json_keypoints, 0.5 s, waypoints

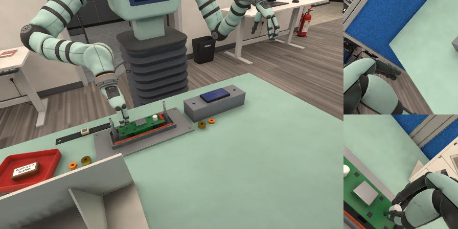R 502 -276 926, 0 0 -100, 100 -1 0, 8, tips 13 28 104, 17 49 105, 3 50 105. L 414 328 1054, 0 0 -100, -100 0 0, 81, tips 13 10 103, 18 -89 104, 3 -90 105. Base. Camera 1010 -301 1293, -75 27 -60, 40 91 -9
{"right": {"points": [501.6, -276.3, 1046.2, 487.8, -276.0, 926.1, 516.1, -276.2, 926.2], "thumb": [12.8, 28.2, 103.8], "index": [17.3, 48.5, 105.2], "middle": [3.4, 49.6, 105.4]}, "left": {"points": [413.9, 328.3, 1174.5, 363.3, 328.3, 1054.6, 463.9, 328.3, 1054.3], "thumb": [12.7, 10.3, 103.3], "index": [17.8, -89.0, 104.3], "middle": [3.4, -89.5, 105.2]}, "base": [0.0, 0.0, 0.000]}

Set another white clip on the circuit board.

{"right": {"points": [501.8, -274.3, 1035.2, 491.9, -275.0, 915.2, 511.9, -275.0, 915.2], "thumb": [13.7, 37.1, 101.0], "index": [16.9, 42.3, 103.1], "middle": [3.7, 45.7, 103.9]}, "left": {"points": [413.8, 328.3, 1174.5, 363.1, 328.3, 1054.6, 463.7, 328.3, 1054.3]}, "base": [0.1, 0.0, 0.000]}
